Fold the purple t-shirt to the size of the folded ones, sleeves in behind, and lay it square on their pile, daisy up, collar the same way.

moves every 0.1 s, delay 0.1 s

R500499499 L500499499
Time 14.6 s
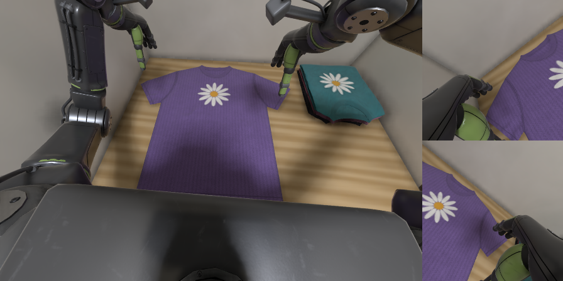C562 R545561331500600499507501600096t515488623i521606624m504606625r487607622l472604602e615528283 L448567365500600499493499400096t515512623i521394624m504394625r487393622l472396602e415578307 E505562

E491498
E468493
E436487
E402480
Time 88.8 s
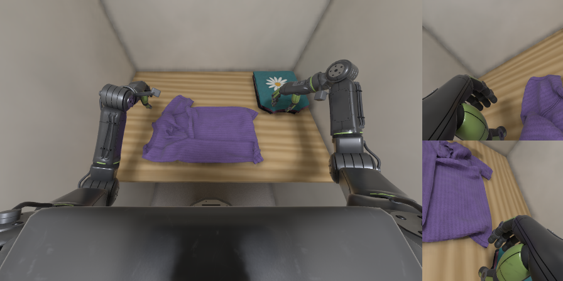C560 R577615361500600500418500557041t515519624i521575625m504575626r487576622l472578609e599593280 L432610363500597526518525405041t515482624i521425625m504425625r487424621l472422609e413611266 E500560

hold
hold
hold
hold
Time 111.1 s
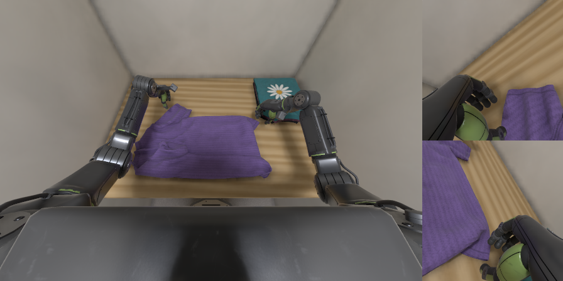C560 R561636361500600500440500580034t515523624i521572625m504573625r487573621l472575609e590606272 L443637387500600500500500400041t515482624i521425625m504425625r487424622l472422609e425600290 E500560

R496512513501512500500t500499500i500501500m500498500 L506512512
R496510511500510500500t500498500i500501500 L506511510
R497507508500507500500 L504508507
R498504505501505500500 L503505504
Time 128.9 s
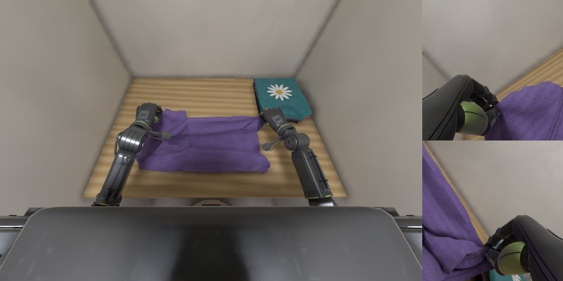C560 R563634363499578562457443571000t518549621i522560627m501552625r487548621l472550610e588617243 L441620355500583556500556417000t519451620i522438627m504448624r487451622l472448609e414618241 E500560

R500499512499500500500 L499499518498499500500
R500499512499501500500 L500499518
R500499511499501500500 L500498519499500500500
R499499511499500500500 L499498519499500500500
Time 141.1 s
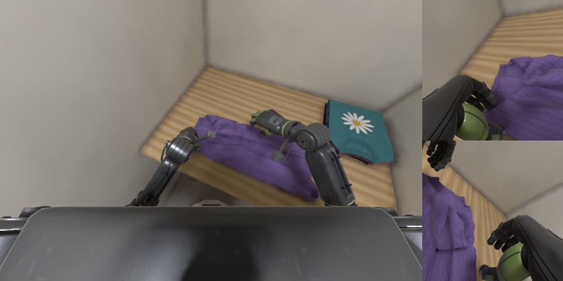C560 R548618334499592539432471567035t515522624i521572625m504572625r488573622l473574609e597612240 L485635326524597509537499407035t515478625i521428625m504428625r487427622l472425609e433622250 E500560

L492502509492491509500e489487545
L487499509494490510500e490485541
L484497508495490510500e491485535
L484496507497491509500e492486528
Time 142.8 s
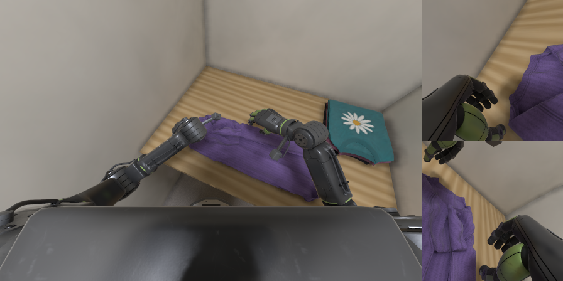C560 R545618337499592538431472567036t515521624i521573625m504573625r488573622l473575609e595613244 L474634332500600500559500419036t515478625i521427625m504428625r487427622l472425609e427612275 E500560

R481499518498498498500
R478499520498498498500
R476500521498497497500 L499500498
R476500521498497497500m500501500l500501500 Lm500499500
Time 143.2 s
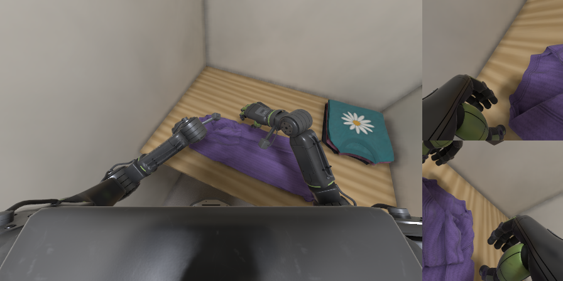C560 R536619345501594535427477565036t515521624i521573625m504573625r488574622l473575609e589613258 L474634332500600500559500419036t514479625i521427625m504428625r487426622l472424609e427612275 E500560

R476501521498497497500
R476501521497497497500 L500500499
R476502521497497497500
R476503520498497498500t500499500i500501500 L499501499t501501500i500499500
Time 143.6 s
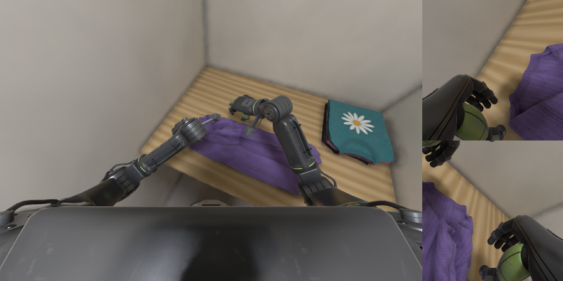C560 R526620355505595531424484562037t515521624i521573625m504573625r488574622l473576609e580612271 L475634332500600500559500419037t514479625i521427625m504427626r487426622l472424609e427612275 E500560

R476503520498497498500 L499501499
R476503520498497497500 L499501498
R476504519497496497500 L500501498
R476505519497496497500m500501500r500501500l500501500 L500501499m500499500r500499500l500499500
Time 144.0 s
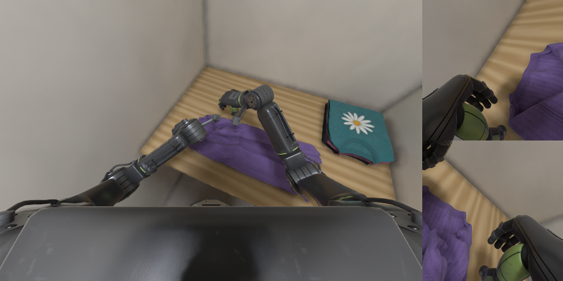C560 R516622364507596527420490559038t515520624i521574625m504574625r488574622l473576609e572608282 L474635331500600500559500419038t515480625i521426625m504427626r487426622l472424609e427612274 E500560

R476506519497496497500e486483525 L500502499
R476507519498496497500t500499500i500501500e493477527 L500502499t500501500i500499500l500499500
R478510518499495497500e491480523 L500503499
R480515515499494498500r500501500e485487517 L499504500m500499500r500499500l500499500
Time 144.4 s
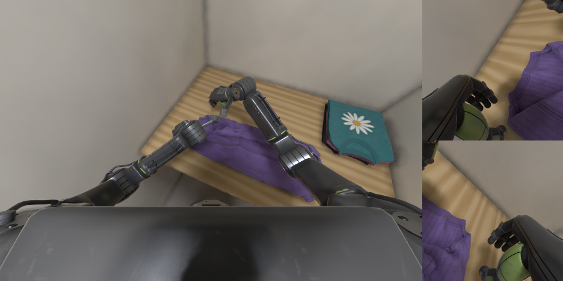C560 R505626372511597524416496554039t515520624i521574625m504574625r487575622l473577609e566600293 L474637331500600500559500419039t515480625i521426625m504426626r487425622l472423609e426613273 E500560

R481519513499493499500e482492511 L499505499
R483521511500493499500 L500506499
R486521509500494499500 L500506499
R488520507500494499500t501499500m500501500l500501500 L500505499t500501500
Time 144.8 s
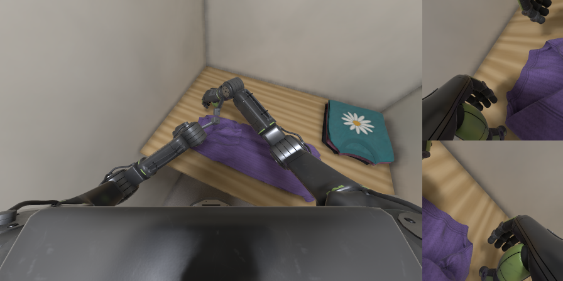C560 R498636377511597523411499545040t514519624i521574625m504574625r487575622l473577609e558597297 L474640331500600500559500419040t515481625i521425625m504425626r487425622l472423610e426613272 E500560

R491515505500496499500 L500504499
R494511503500497499500t500499500 L500503499
R497505501
R499501500
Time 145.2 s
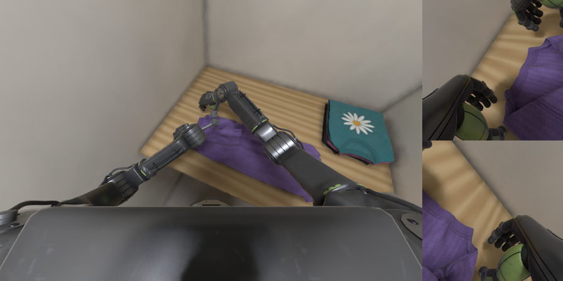C560 R495641380511597523409501541041t515519624i521574625m504575625r487575622l473578609e554595298 L474642331500600500559500419041t515481624i521425625m504425626r487425622l472423610e426614271 E500560

hold
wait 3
R501498498
R502498498 L501498498
hold
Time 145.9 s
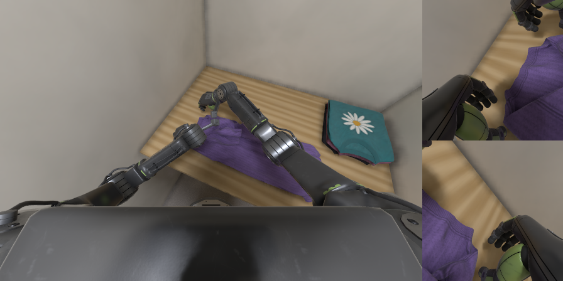C560 R495641379511597524409500541041t515519624i521574625m504575625r487575622l473578609e554595298 L474641331500600500559500419041t515481624i521425625m504425626r487425622l472423610e426614271 E500560

hold
hold
R500500498 L501501500
R501502498 L501503500
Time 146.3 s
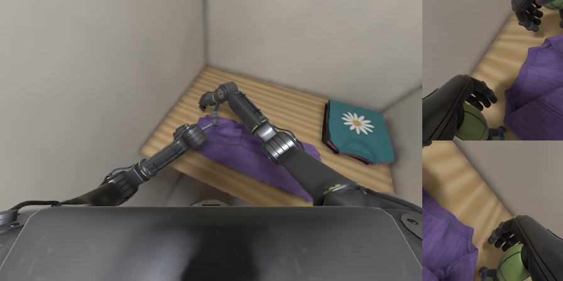C560 R495641379511597524409500541041t515519624i521574625m504575625r487575622l473578609e554596298 L474642331500600500559500419041t515481624i521425625m504425626r487425622l472423610e426614271 E500560

R501505498 L502505500500499500500
R501507498 L502506501
R500508497 L502508501500498500500
R501510497 L502510501
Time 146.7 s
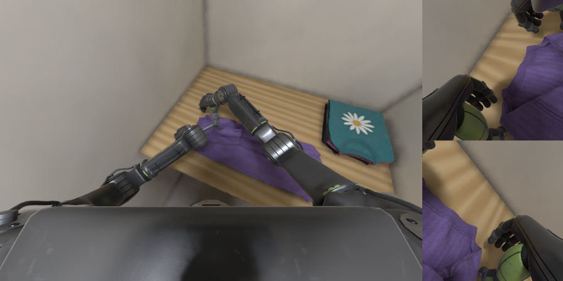C560 R495645379511597524409500541041t515519624i521574625m504575625r487575622l473578609e554596297 L475645332500600500560500420041t515481624i521425625m504425626r487425622l472423610e427614271 E500560

R501511498 L501511500500499500500
R500510499 L500510499
R500509499 L500510499501499500500
R500509498 L500511499
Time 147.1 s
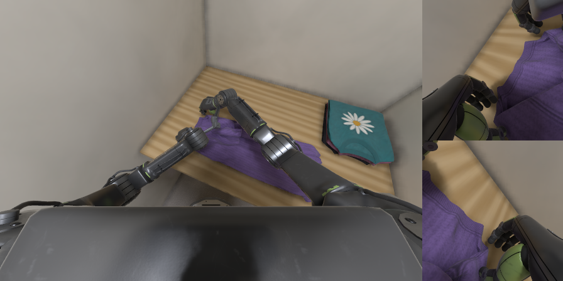C560 R495650379511597524409501541041t515519624i521574625m504575625r487575622l473578609e553597296 L475650332500600500562500421041t515481624i521425625m504425626r487425622l472423610e428615269 E500560

R500508499 L500510499500500500500
R500507499 L500508499
R500505499 L501505499
R501504499 L501504499e499499502
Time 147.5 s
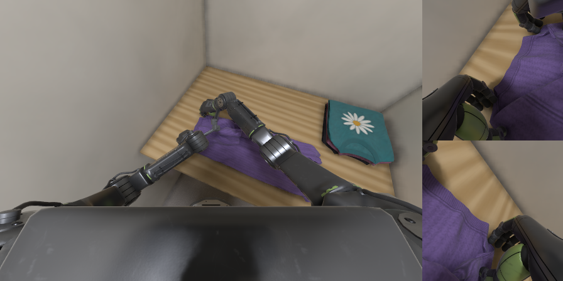C560 R495653379511597524409500541041t515518624i521574625m504575625r487575622l473578609e552598296 L475654332500600500562500421041t515481624i521425625m504425626r487425622l472423610e428616268 E500560

hold
R501501499t501501500
Li500499500
hold
Rr500497500l499497500 Lm500501500r500503500l500503500
Rt501512498i500494499m500497499r500494500l499494500 Lt501490499i500505500m500503499r500506500l500506500
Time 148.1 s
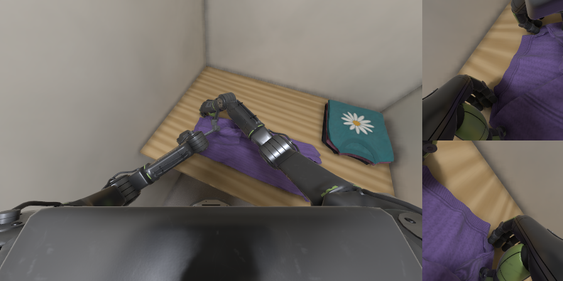C560 R495653379511597524409500541042t514518624i521574625m504575625r487575622l473577609e552598297 L476654333500600500561500421041t515481624i521425625m504425626r487425622l472423610e428615269 E500560

Rt502524495i499488498m500494499 Lt502479495i500510498m500506498
Rt503532490i499484496m500491498 Lt502472492i500514497m500508498
Rt503521494i500489498m500493499r500496500l500496500 Lt501483495i500510498r500504500l500503500
Rt501504500i500495500m500495500r500495500l500494500 Lt500498500i500503500r500505500l500504500
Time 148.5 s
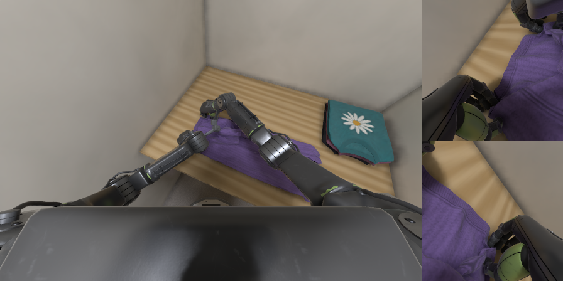C560 R495654379511597524409501541006t516543618i520562623m504568624r487569622l472572609e552598296 L476654332500600500561500421009t517459619i521436623m504432624r487431622l472429610e428615269 E500560

Rt500495503i500499501r500495500 Lt499506503i500500501m500502501l500505500
Rt499492504i500502501m500500501r500499500l500499500 L500499499t499508503i500498501m500500501r500501500l500502500
Rt499486504i500507501m500503501r500503500l500504500 Lt499512503i500495501m500497501r500497500l500497500
Rt499483504i500509502m500505501r500506500l500506500 Lt499514503i500493501m500495501r500494500l500494500
